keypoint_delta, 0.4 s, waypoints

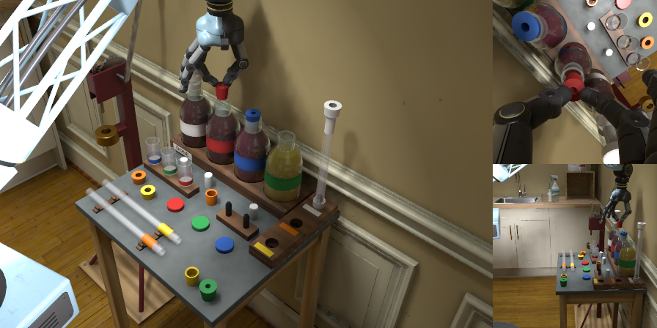R -54 655 1140, 0 100 0, -99 0 -10, 10, tips 0 -17 175, 30 95 176, 0 16 177, -30 95 176. Camera 935, 1 63 77, 100 -1 0

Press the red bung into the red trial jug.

R500504502491500500510500502t500514494i500501500m500480491r500500500
